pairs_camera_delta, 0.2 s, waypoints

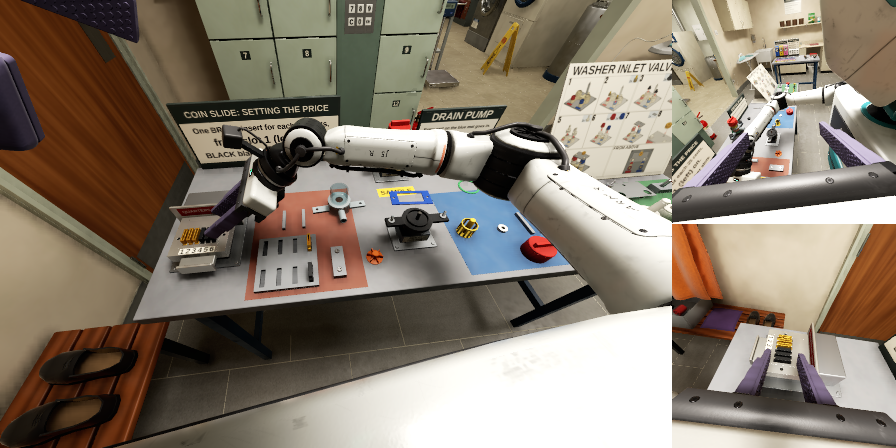R -244 -6 459, -77 46 44, -12 -78 62, 48. L -120 -84 100, 85 7 52, 31 73 -61, 128. Base. Head -13 52. Camera 452, 0 -62 -78

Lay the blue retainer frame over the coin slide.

R: position x=+27 y=-12 z=-9 rotation rx=-0.1 ry=-0.5 rz=+0.0 grip=+21 | L: position x=+0 y=-1 z=+0 | base forward=+1 left=+0 turn_left=+0.0 | head pan=-0.6 tilt=-0.5
